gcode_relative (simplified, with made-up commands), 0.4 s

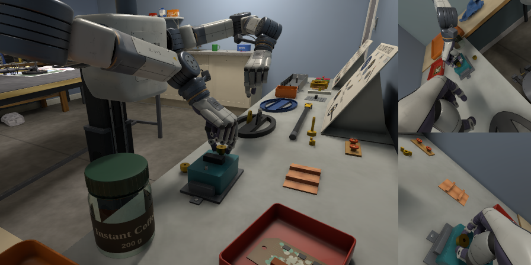R 470 -157 78, 0 1 -100, 100 1 0, 10, tips 15 29 124, 15 64 125, 6 44 63, -10 43 56, -22 42 51. L 459 118 173, 0 0 -100, 0 100 0, 21, tips 15 -22 124, 15 -72 125, 7 -43 74, -10 -41 66, -21 -39 60. Camera 708 -724 354, -44 82 -35, 88 47 -1

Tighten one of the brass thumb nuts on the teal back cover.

T1 G91 G1 X-0.7 Y0.2 Z-0.1 A0.3 B0.3 C-47.1 S0.0
T2 G91 G1 X0.0 Y0.0 Z0.0 A0.0 B0.0 C0.0 S21.3
